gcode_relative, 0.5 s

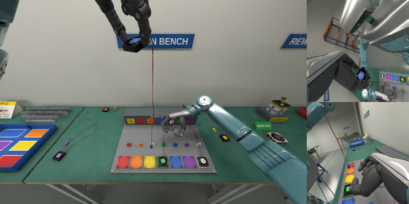R 455 -77 118, -75 34 -57, 41 91 0, 14, tips 17 26 107, 18 68 107, 7 44 74. L 389 31 499, 21 -28 -94, 66 75 -7, 24, tips 16 -17 124, 15 -67 126, 7 -45 62. Base. Head 0 37. Camera 176 0 517, 80 0 -60, 0 -100 0

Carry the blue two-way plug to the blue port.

T1 G91 G1 X-3.5 Y13.6 Z-3.7 A0.6 B0.0 C2.4 S14.6
T2 G91 G1 X0.0 Y0.0 Z0.0 A0.0 B0.0 C0.0 S8.9
